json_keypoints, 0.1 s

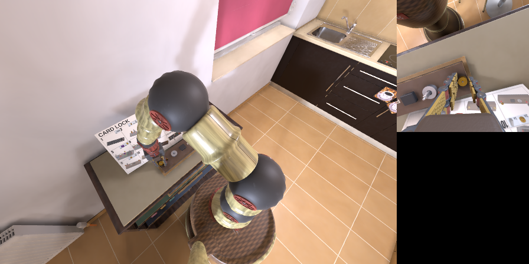R 419 196 76, -1 1 -100, 7 100 0, 29. Base. Camera 37 160 905, 47 -27 -84, -49 -87 0
{"arm": {"points": [420.8, 195.1, 195.8, 417.3, 171.1, 75.7, 421.0, 220.3, 75.9]}, "base": [0.0, 0.0, 0.000]}

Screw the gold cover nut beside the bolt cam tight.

{"arm": {"points": [420.5, 196.1, 195.2, 425.1, 171.7, 75.2, 414.2, 219.8, 75.2]}}
